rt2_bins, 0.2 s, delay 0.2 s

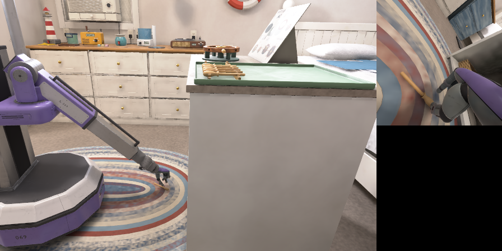R 677 115 54, 23 -22 -95, 68 73 0, 10, tips 15 27 122, 15 67 123, 6 37 87, -8 32 78, -18 32 70. Base. Camera 642 -1192 1020, 13 91 -39, 99 -13 2

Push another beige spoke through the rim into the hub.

0 128 128 115 127 127 127 230 128 128 128 128 128 128 128 128 128 128 128 128 128 128 128 128 128 128
